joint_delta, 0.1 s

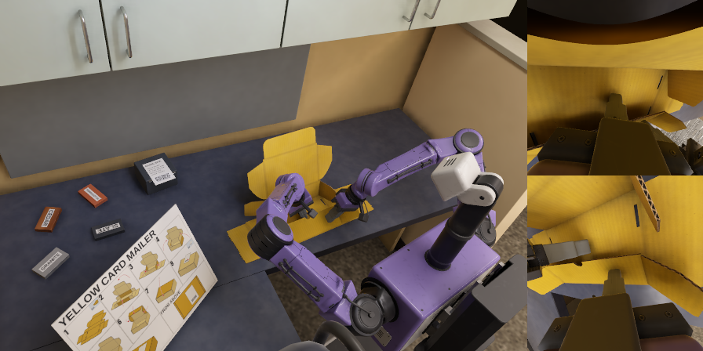R joints 124 39 59 125 -71 -53 106, 428 -33 35, 24 36 -90, -11 -92 -39, 0. L joints 120 27 52 97 -27 -56 50, 498 30 16, -4 -42 -91, -14 -90 42, 0. Torso joints 537. Base. Camera -155 815 1188, 53 -47 -71, -57 -81 11

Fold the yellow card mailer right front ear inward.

R481488493484506501490500 L492495499494506492499501 T498 B500500500
